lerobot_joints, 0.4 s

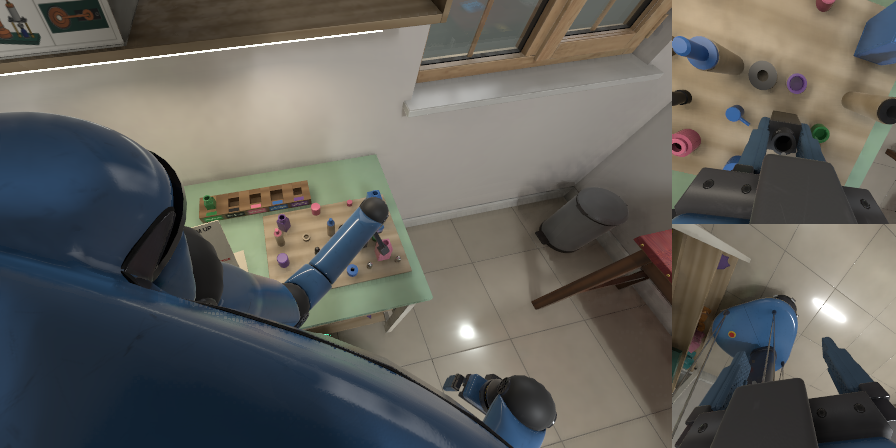R joints 7 -33 136 0 -103 -2, 230 -235 131, 0 0 -100, -8 -100 0, 94. L joints -9 9 85 -10 -88 58, 513 185 56, 13 15 -98, 75 -66 0, 37. Torso joints 731. Base. Head 30 59. Camera 88 34 891, 44 26 -86, 50 -87 0
{"right_j1.pos": 7.3, "right_j2.pos": -33.0, "right_j3.pos": 135.7, "right_j4.pos": -0.2, "right_j5.pos": -102.7, "right_j6.pos": -2.4, "right_grip.pos": 100, "left_j1.pos": -9.0, "left_j2.pos": 8.6, "left_j3.pos": 84.9, "left_j4.pos": -9.8, "left_j5.pos": -87.6, "left_j6.pos": 57.6, "left_grip.pos": 39, "t1.pos": 731.4, "forward.pos": 0.0, "left.pos": 0.0, "turn_left.pos": 0.0, "pan.pos": 30.1, "tilt.pos": 59.4}

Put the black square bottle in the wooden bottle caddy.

{"right_j1.pos": 7.3, "right_j2.pos": -33.1, "right_j3.pos": 135.7, "right_j4.pos": -0.2, "right_j5.pos": -102.7, "right_j6.pos": -2.5, "right_grip.pos": 100, "left_j1.pos": -8.9, "left_j2.pos": 8.5, "left_j3.pos": 88.8, "left_j4.pos": -9.9, "left_j5.pos": -91.5, "left_j6.pos": 58.3, "left_grip.pos": 30, "t1.pos": 731.5, "forward.pos": 0.0, "left.pos": 0.0, "turn_left.pos": 0.0, "pan.pos": 30.0, "tilt.pos": 59.4}
